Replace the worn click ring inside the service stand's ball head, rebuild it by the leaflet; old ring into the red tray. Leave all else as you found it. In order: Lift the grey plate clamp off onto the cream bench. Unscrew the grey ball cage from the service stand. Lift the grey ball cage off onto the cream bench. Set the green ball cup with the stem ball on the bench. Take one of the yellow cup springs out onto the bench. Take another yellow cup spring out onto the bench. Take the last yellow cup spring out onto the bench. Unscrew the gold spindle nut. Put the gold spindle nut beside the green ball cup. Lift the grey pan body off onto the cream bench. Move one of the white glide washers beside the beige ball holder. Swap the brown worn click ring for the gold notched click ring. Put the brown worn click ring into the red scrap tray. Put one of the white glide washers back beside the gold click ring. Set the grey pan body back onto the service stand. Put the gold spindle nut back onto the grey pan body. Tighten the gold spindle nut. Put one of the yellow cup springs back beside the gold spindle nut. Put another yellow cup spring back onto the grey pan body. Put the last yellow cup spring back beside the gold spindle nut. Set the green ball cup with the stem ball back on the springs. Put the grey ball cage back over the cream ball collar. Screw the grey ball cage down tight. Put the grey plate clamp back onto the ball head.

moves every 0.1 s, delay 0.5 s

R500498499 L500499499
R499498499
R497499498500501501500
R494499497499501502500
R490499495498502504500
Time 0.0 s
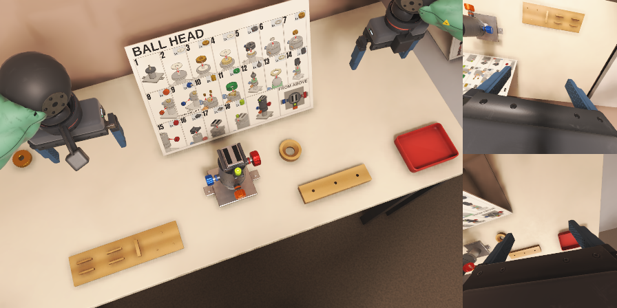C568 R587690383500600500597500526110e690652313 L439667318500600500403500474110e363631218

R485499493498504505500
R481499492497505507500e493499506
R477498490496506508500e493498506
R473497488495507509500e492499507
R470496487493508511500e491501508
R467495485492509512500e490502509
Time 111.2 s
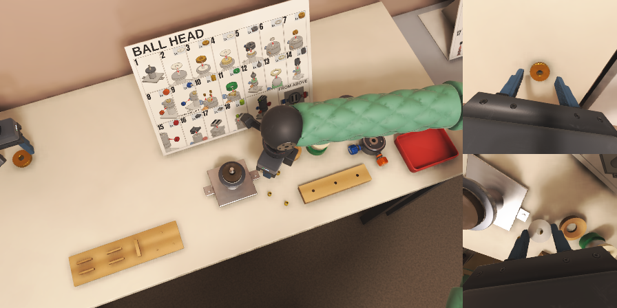C568 R528728334500600500546500589044e654675341 L370729340500600500406500466063e352672214

R497499515501518501500
R497500514501517501500e494499502
R497501514500517500500
R497503515500518500500
R498507514500517500500
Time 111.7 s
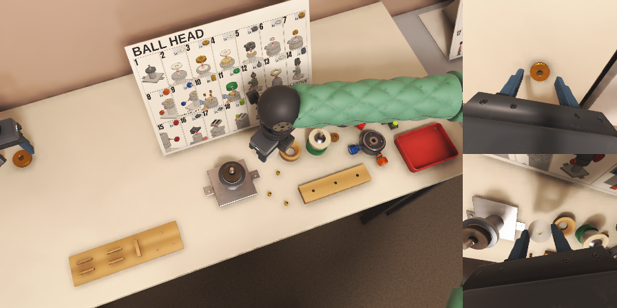C568 R527723341500600500571500571044e653671341 L370729340500600500406500466063e352672214

R499517510500512500500
R500524506501507500500
R501522502
R501516500
R501510499500500501500
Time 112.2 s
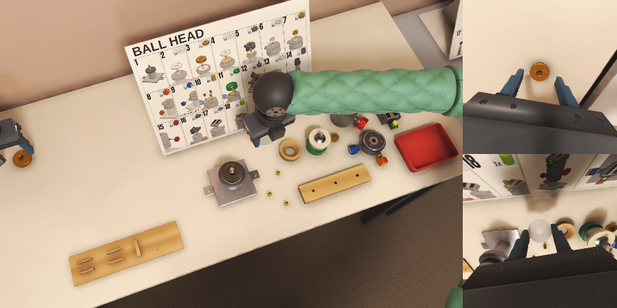C568 R524725350500600500590500543044e651671342 L370729340500600500406500466063e352672214

R501507499
R501503500
R501500500500500500513
hold
hold
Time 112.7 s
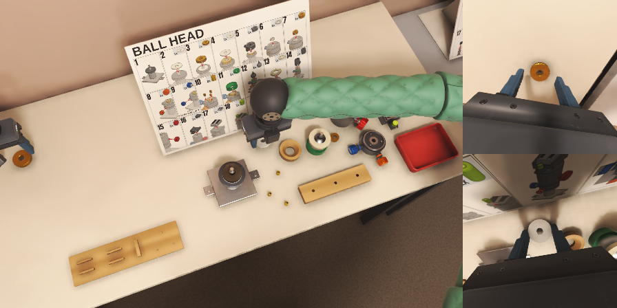C568 R524736352500600500594499534044e650676343 L370729340500600500406500466063e352672214

hold
hold
hold
R501486499e497492501
R500472498500500500506
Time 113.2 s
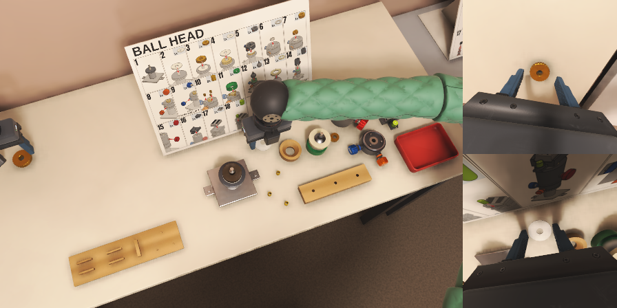C568 R524737353500600500594500534057e650677343 L370729340500600500406500466063e352672214

R495458491
R488451482
R479452470e476475506
R471461459
R468477454
R468490454 L501500500
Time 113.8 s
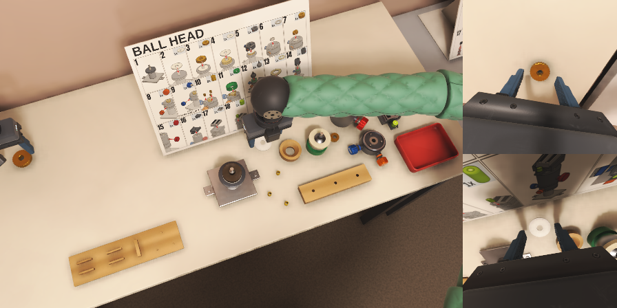C568 R524732352500600500594500534058e650673342 L370729340500600500406500466063e352672214

R477506465 L501507501
R488517480 L501514501
R496520492 L501515501
R500515497e494508502 L501511500
R501507499 L501506499e502500508
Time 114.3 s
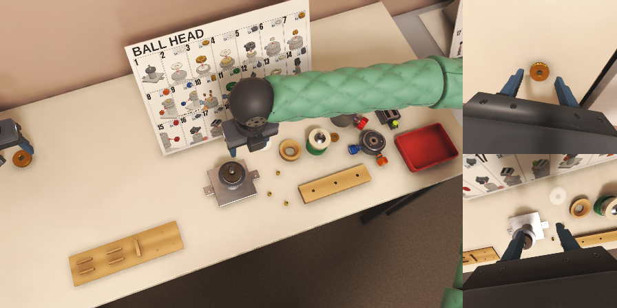C568 R511711335500600501594500534063e637661345 L370729339500600500406500466063e352672214

R501501499500500500469 L501501498500500500477e502498508
Le501502506
hold
hold
hold
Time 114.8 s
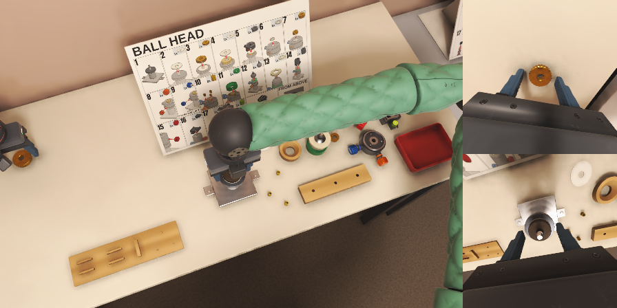C568 R504718325500600500594500534063e628663348 L370736340500600500406500466063e352674215

L501498500500500500494
hold
hold
hold
R501495499
R501492499
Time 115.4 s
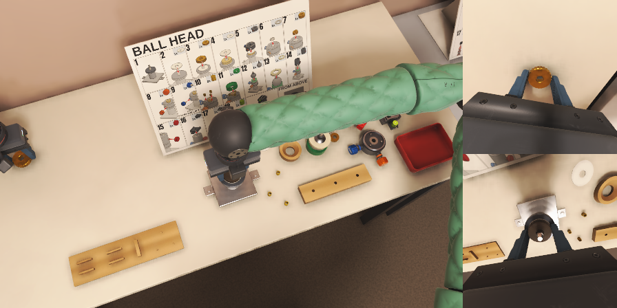C568 R504719325500600500594500534045e628663348 L370737340500600500406500466045e352674214

R501487499
R501484499
R501485499
R501490499
R501494500
hold
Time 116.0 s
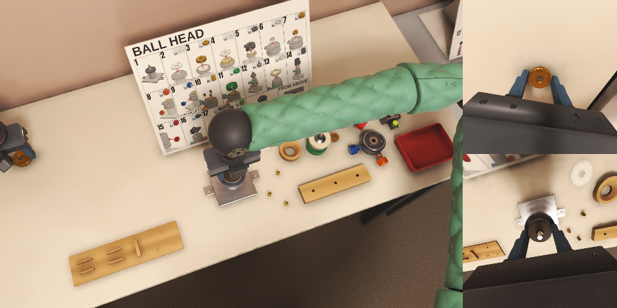C568 R504717325501600500594499534045e628662348 L370737340500600500406500466045e352674215

R501498499
hold
hold
hold
R504498500
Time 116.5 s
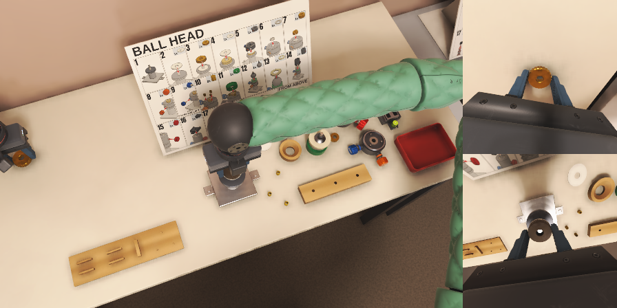C568 R504712325500600500594500534045e628660347 L370737340500600500406500466045e352674215

R506498501
R506498501
R507498502500500500500
R509498502
R511498503
R511497503
hold
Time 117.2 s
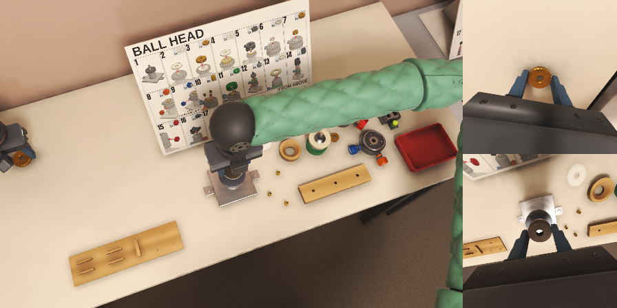C568 R504712325500600500594500534045e629660347 L370737340500600500406500466045e352674214

R510495503
hold
R510494503
R511493503
R511493503
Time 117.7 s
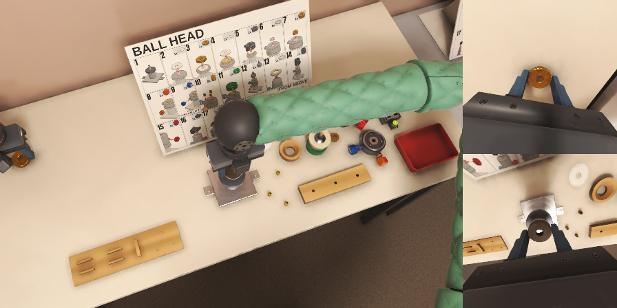C568 R504712325497600499594504534045e631662347 L369737340500600500406500466045e352673214

R511492503
hold
R501497500
hold
R498497498
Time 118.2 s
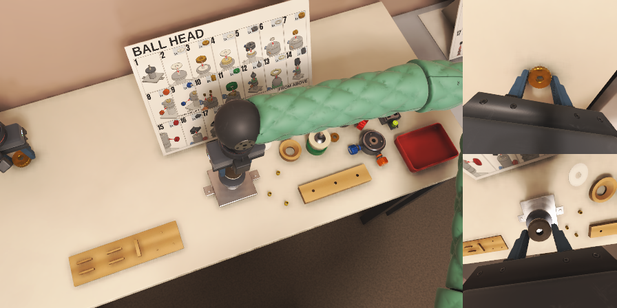C568 R505711325496600498594504534046e632662347 L370737340500600500406500466045e352673215

hold
R502498499
hold
hold
R498498498
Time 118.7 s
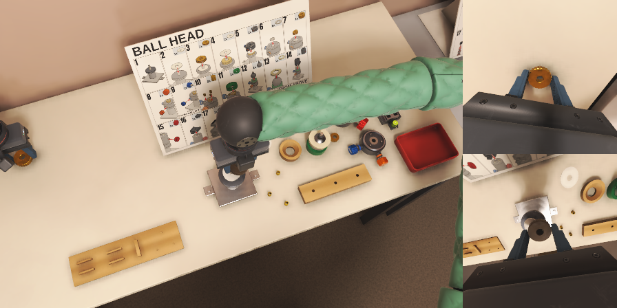C568 R507710326500600500594500534045e632659346 L370737340500600500406500466045e352674215

R494498497
R493498497
R495498497
R498498497
R500499498
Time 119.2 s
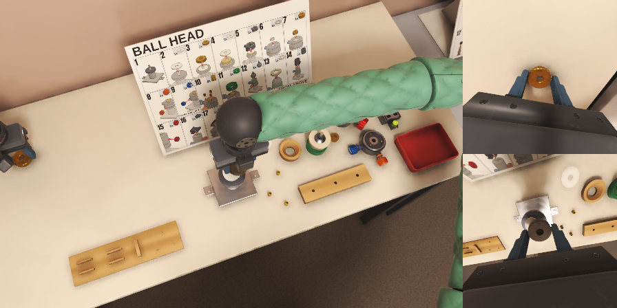C568 R507709326500600500594500534045e631659346 L370737340500600500406500466045e352674215

R501501499
R501502500
R501503500
R501503499
R503502500
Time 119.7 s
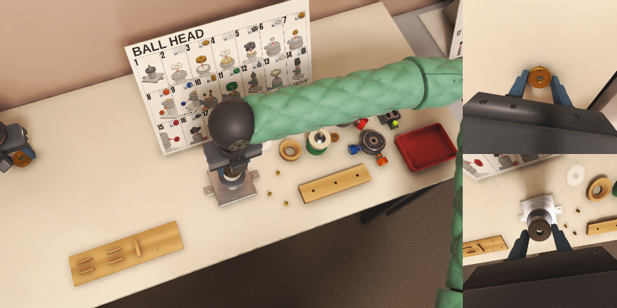C568 R504709325500600500594500534045e628659347 L370737340500600500406500466045e352674215

R506499501
R507498501
R508498502
R510498503
R512498503
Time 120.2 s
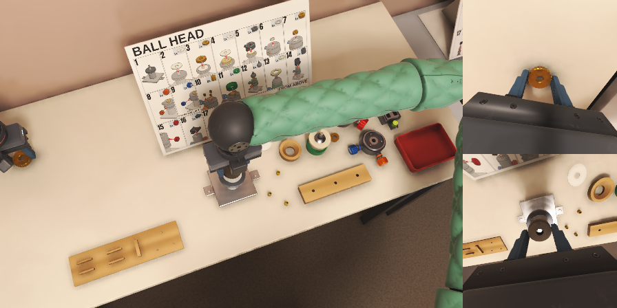C568 R504712325500600500594500534045e628660347 L370737340500600500406500466045e352674215

R512497503
R512496503
hold
R512495503
R512494503
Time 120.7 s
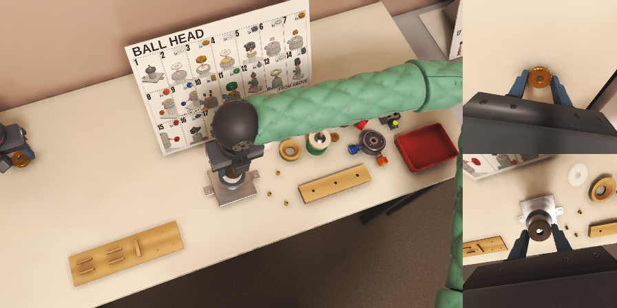C568 R504712325497600499594503534045e631662347 L369737340500600500406500466045e352673214

R512493504
R512493504
R512496504
hold
hold
hold
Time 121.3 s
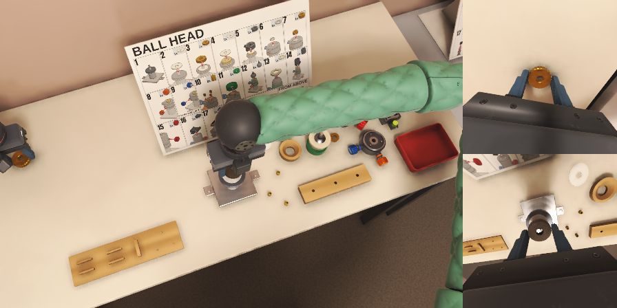C568 R505711325496600499594504534046e632662347 L369737340500600500406500466045e352673215

hold
hold
R502498500
R502499500
R501499499500500500531
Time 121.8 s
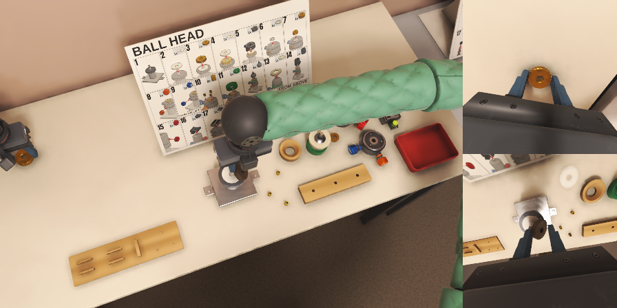C568 R508710327499600499594501534032e633661346 L371737341500600500406500467045e352674215

R502495499
R503489499
R506487500503496502500
R509489501507490503500
R510493503510484505500 L501498499
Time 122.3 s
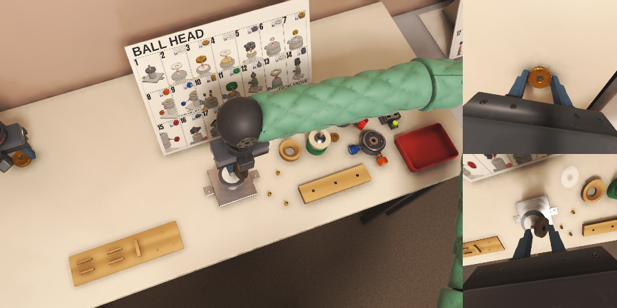C568 R508710326500600500594500534032e632660346 L370737340500600500406500466045e352674215

R509496503513478508500
R508499503515474511500
R507500503515473512500e533518492
R505501502514473514500e537520489
R504501501513472516500
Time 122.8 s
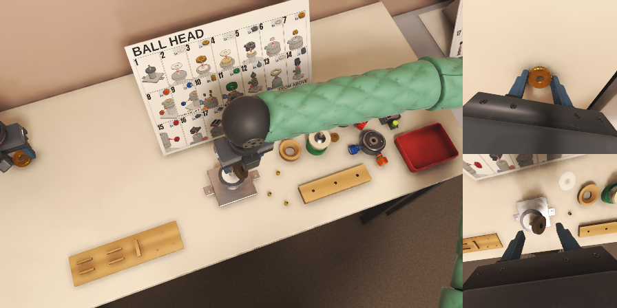C568 R510706326498600505591500541063e635658345 L370737340500600500406500466045e352674215

R504502499510473517500
R503502498508473518500
R502502498506473518500
R503503497505473519500
R503504496503475518500e531533479
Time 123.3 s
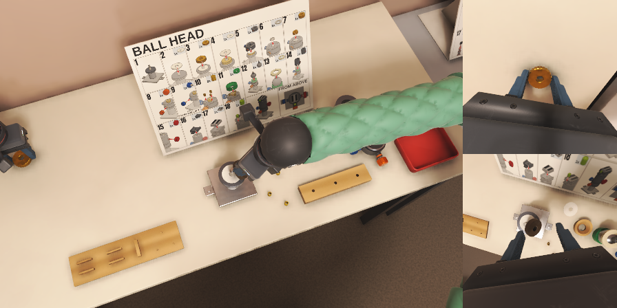C568 R513706328471593523563500578063e652665341 L370737340500600500406500466045e352674214

R502505495501478517500e525528482
R501505496500483513500
R500505498499489509500
R499504498499493505500
R500501499
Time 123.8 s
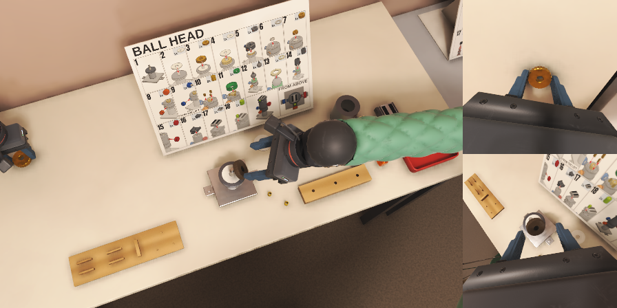C568 R514707327433574510515500599063e675683330 L370737340500600500406500466045e352674214

R501500499
hold
hold
R499501499
R497504499
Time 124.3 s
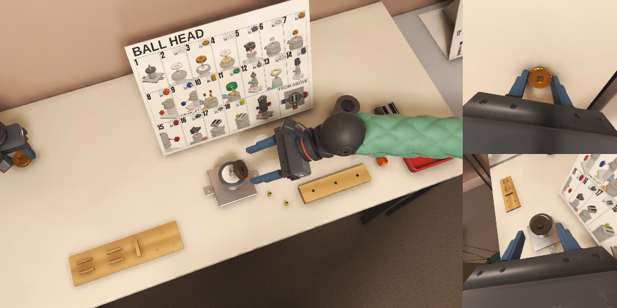C568 R514711326419558489487500599063e683694324 L370737340500600500406500466045e352673215

R496505499
R495504499
R495504499
R496503499
R496503499
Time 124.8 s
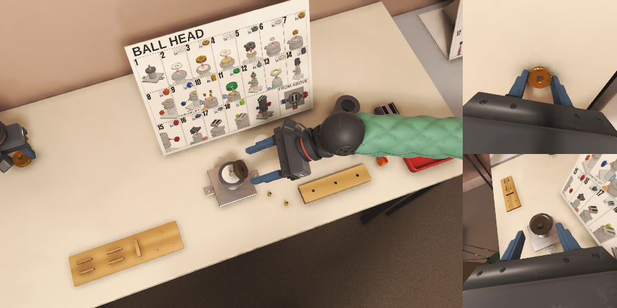C568 R514711326419558489487500599063e683694324 L370737340500600500406500466045e352673215

R496502499
R498501499
R500499499500500500469
hold
R501499499
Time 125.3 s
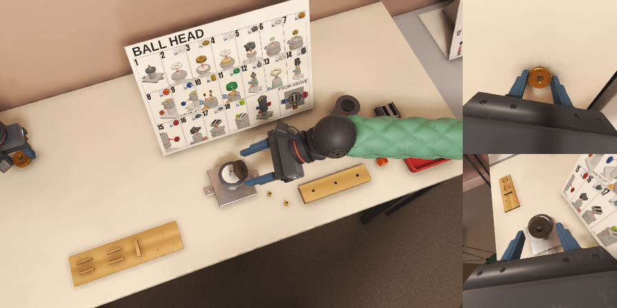C568 R511714326419558489487500599063e680696326 L370737340500600500406500466045e352673215

hold
hold
hold
R501491499 L501489499
R504483499500501500500 L503480499
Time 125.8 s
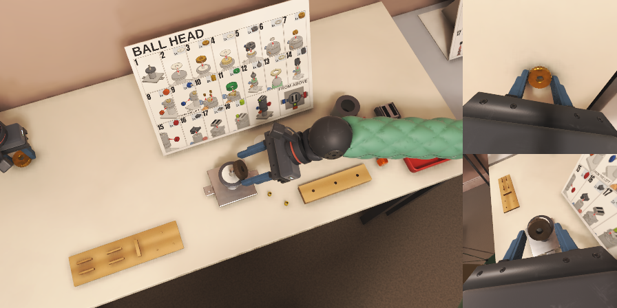C568 R509715326419558489487500599046e679696327 L370737340500600500406500466045e352673215

R516483502500506497500 L511471498
R531488506501510493500e520481487 L522467496
R541493508501513491500e526480481 L537470495
R544497509500514490500 L548479494
R544500509499514490500 L551485494
R544502510498515489500 L553487494e505493516
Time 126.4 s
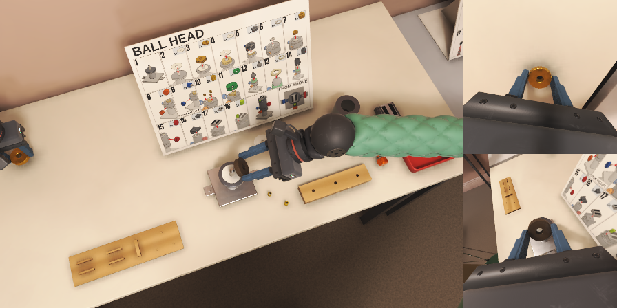C568 R510711326420559490488500599044e679695326 L371732340500600500406500466045e352672214

R543503509498514489500 L552488494e506491518
R544503509498514490500 L552488494e507492521
R546503508497515490500 L554487493e508491523
R546503507496515490500 L554488493e509492525
R545504507496515490500 L553489493e510494527
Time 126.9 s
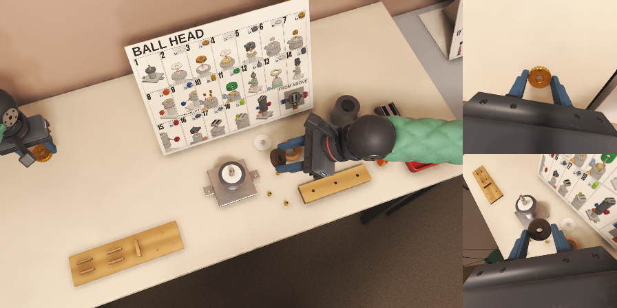C568 R533710331431572510514500599044e694686315 L393720337499600500406500466045e352669216

R544505508495514490500 L552490493e511491527
R544504507495514490500 L553491493
R545504506494515490500 L553491494
R544505506494515491500 L552491493
R544505506494514492500 L552491493e517489532
